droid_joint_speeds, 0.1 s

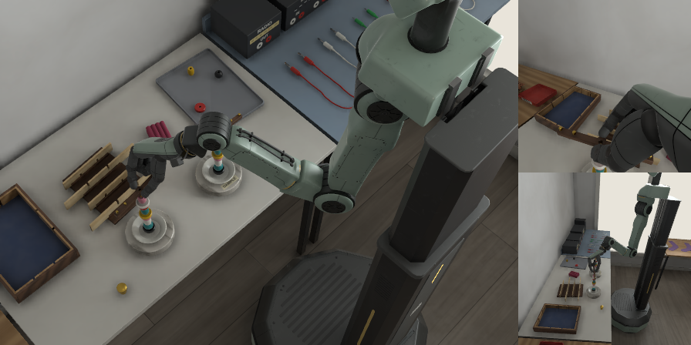R joints -37 2 127 4 -81 41, 456 359 250, -7 53 -85, 99 14 0, 7, tips 21 37 149, 21 72 150, 8 53 81, -13 50 72. Torso joints 701. Base. Camera -325 785 1726, 35 -38 -85, -71 -70 2

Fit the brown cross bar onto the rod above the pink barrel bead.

[0.00, -0.03, -0.03, 0.00, 0.06, 0.00, 1.00, 0.000, 0.000, 0.000, 0.000, 0.000, 0.000, 0.000, 0.000, 0.000, 0.000, 0.000, 0.000, 0.000, 0.000, 0.000, 0.00]
